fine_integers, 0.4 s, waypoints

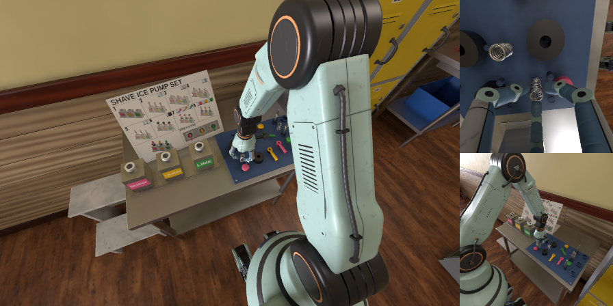R 409 -20 42, 0 0 -100, -78 62 0, 27, tips 0 -21 146, 19 11 146, -19 11 147. Base. Head -21 57. Camera 38 185 703, 51 -20 -84, -36 -93 0
40860,-2007,4198,-13662,28256,7,2704,0,-2120,14612,1882,1094,14641,-1863,1090,14651,0,0,0,-3707,9907

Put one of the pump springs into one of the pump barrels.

40867,-2010,4033,-13659,28250,0,1470,0,-1481,14615,1278,687,14649,-1260,683,14659,-42,-26,2,-3705,9905
